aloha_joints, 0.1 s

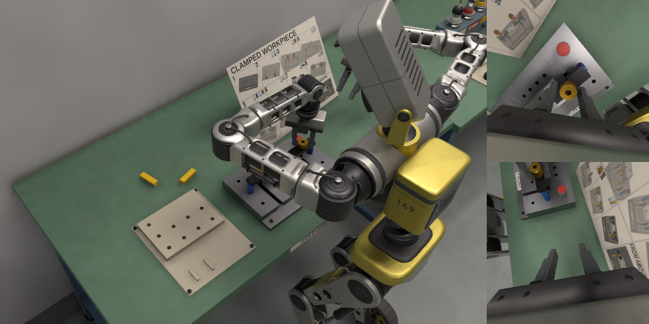R joints 103 84 -98 120 -63 75 -52, 351 -259 149, 4 50 -86, 100 -8 0, 41. L joints 91 13 -87 111 92 -92 36, 325 -18 108, 0 0 -100, -88 -48 0, 39. Torso joints 406. Base. Camera -303 875 1185, 48 -48 -74, -71 -71 1
[1.584, 0.226, -1.526, 1.935, 1.599, -1.612, 0.637, 0.36, 1.805, 1.470, -1.710, 2.099, -1.095, 1.303, -0.905, 0.37, 0.406, 0.000, 0.000, 0.000]

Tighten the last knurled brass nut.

[1.582, 0.226, -1.523, 1.934, 1.600, -1.615, 1.115, 0.36, 1.806, 1.469, -1.708, 2.098, -1.094, 1.305, -0.905, 0.37, 0.406, 0.000, 0.000, 0.000]
